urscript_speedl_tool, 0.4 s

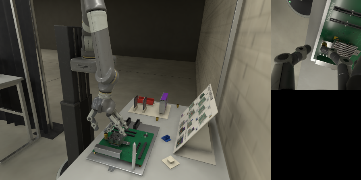R -156 469 712, -13 99 2, 98 14 -12, 26, tips 0 -26 176, 30 125 157, 0 23 178, -30 124 157. Base. Camera 566, 1 34 94, 100 -3 0

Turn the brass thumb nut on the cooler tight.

speedl(in_tool([-0.043, 0.020, -0.003, -0.01, -0.29, -2.06]), a=5)
rq_move(213)
set_thumb([0.000, 0.000, 0.000])
set_index([0.000, 0.000, 0.000])
set_middle([0.000, 0.000, 0.000])
set_ring([0.000, 0.000, 0.000])
set_base([0.000, 0.000, 0.000])
